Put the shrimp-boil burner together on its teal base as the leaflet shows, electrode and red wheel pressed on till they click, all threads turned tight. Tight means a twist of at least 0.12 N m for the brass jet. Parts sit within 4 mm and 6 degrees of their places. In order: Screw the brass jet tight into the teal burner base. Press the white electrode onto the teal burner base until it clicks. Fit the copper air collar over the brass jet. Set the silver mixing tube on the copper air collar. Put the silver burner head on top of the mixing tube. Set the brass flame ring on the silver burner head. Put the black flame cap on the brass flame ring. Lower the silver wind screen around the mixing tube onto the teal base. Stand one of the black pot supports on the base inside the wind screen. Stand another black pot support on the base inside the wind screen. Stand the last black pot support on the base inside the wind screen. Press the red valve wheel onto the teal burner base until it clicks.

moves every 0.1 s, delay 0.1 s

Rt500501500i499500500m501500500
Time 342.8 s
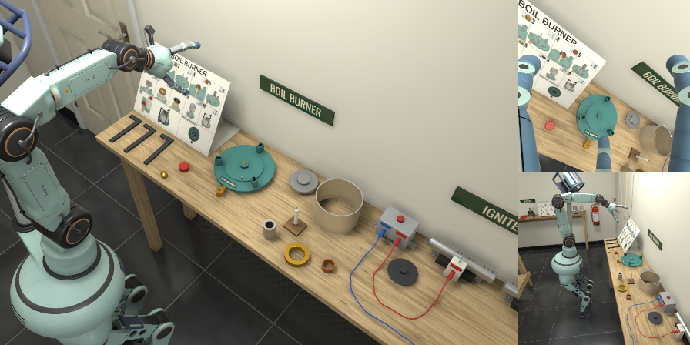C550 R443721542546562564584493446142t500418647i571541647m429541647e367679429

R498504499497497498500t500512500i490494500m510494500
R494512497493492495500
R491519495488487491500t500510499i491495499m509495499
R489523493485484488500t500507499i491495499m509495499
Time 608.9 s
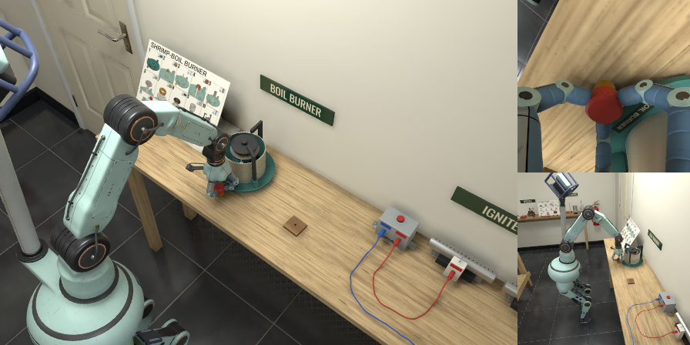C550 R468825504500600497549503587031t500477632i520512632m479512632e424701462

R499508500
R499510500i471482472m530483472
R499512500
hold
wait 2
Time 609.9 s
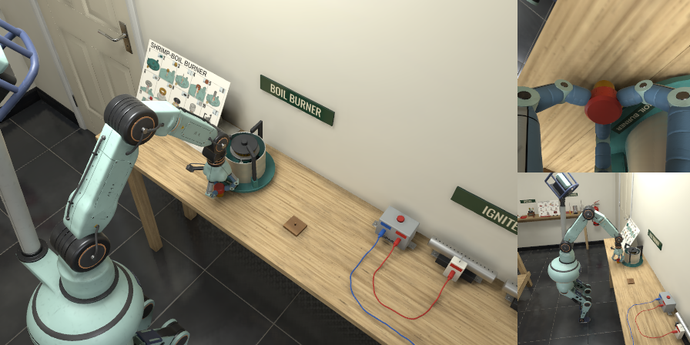C550 R468826504500600497549503587031t500477631i520512631m479511631e424701462

hold
R499498500
hold
hold
R500500500
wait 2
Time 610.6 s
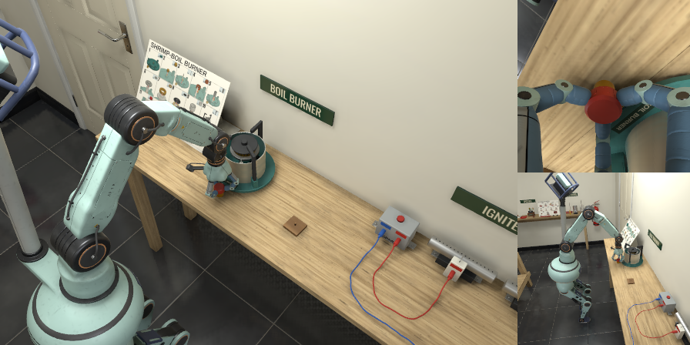C550 R468825504500600497549503587031t500477632i520512631m479511632e425701462

hold
Rt500515491i480488485m521489485
Rt500503498i496497498m505498498
Rt500498500i501501500m499501500
Rt500496500i503502500m497502500
Rt500493500i505503500m495503500
Rt500494500i506503500m495504500
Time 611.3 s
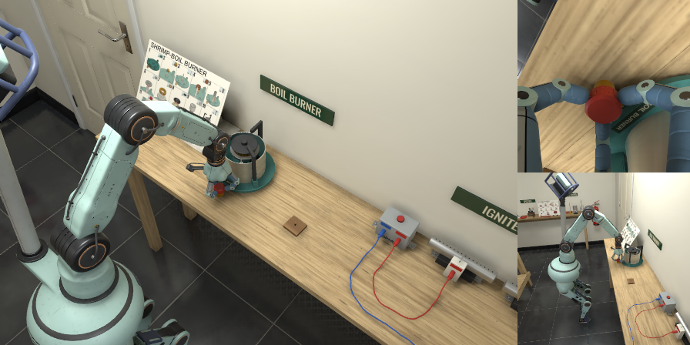C550 R468825504500600497549503587039t500472632i523514632m476513632e424701462

Rt500497501i504502501m497503501
Ri502500501
hold
Rt500501500m501500500
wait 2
R499491499t500496504i509505510m491505510
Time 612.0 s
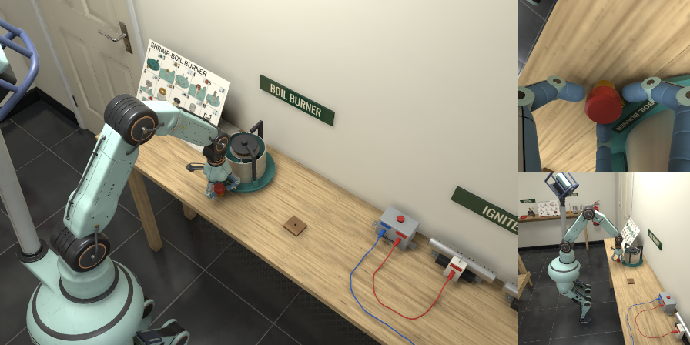C550 R468825504500600497549503587045t500470633i527515633m473516633e425701462

R499480499t500490512i511507513m489506513
R498467498t500489512
R496459496
R492453490
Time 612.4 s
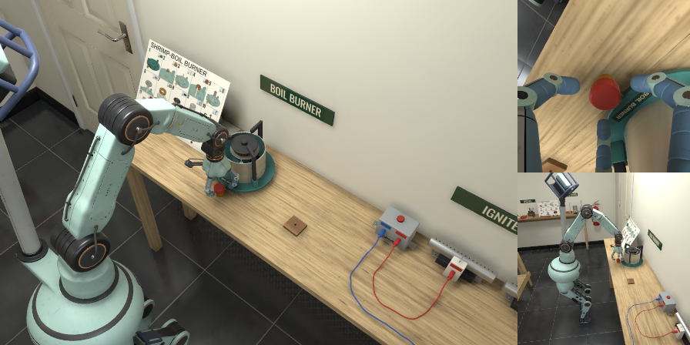C550 R467815503500600497549503587069t500459645i538522645m463522645e419695457

R487452484
R484453481t500498500
R483456480
R485463481
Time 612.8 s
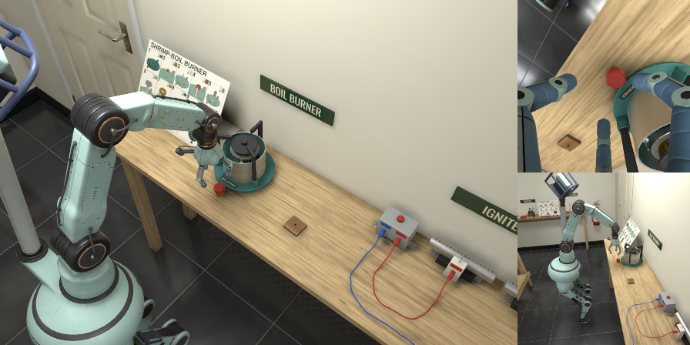C550 R462794496500600497549502587071t500457646i538522646m462522646e407686444

R488471484
R492480490
R495488494
R498494498
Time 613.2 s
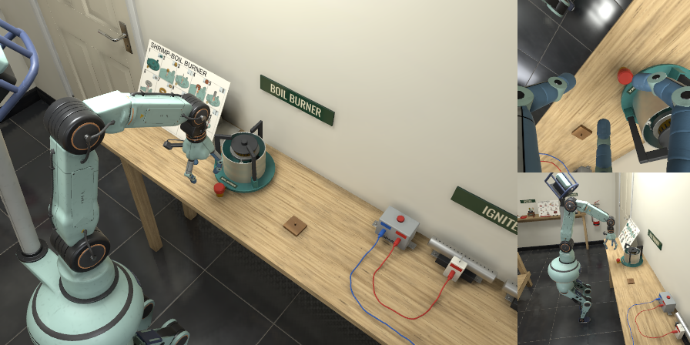C550 R457783490500600497549502587071t500456646i538522646m463522646e400682437

hold
hold
hold
hold
